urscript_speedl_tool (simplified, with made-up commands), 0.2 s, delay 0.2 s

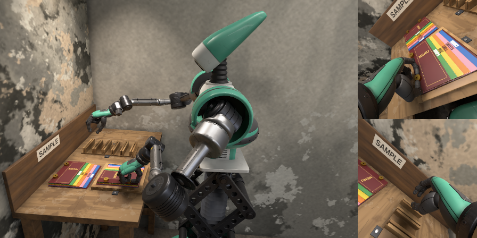R -413 501 1108, -33 94 -5, -93 -34 -13, 21, tips 15 29 125, 24 65 125, 6 65 125, -10 40 66, -21 39 60. L -175 612 824, -1 100 0, 100 1 2, 5, tips 16 -32 105, 25 -61 107, 7 -44 70, -10 -40 62, -21 -40 56. Base. Camera 1500, 2 35 94, 100 -6 0

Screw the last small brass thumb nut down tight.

right: speedl(in_tool([0.000, 0.000, 0.000, 0.00, 0.00, 0.00]), a=5)
right: rq_move(197)
right: set_thumb([0.000, 0.000, 0.000])
right: set_index([0.000, 0.000, 0.000])
right: set_middle([0.000, 0.000, 0.000])
right: set_ring([0.000, 0.000, 0.000])
right: set_little([0.000, 0.000, 0.000])
left: speedl(in_tool([0.001, -0.004, -0.001, 0.00, 0.00, 1.49]), a=5)
left: rq_move(255)
left: set_thumb([0.007, -0.006, -0.002])
left: set_index([0.000, 0.000, 0.000])
left: set_middle([0.000, 0.000, -0.010])
left: set_ring([0.000, 0.000, 0.000])
left: set_little([0.000, 0.000, 0.000])
set_base([0.000, 0.000, 0.00])
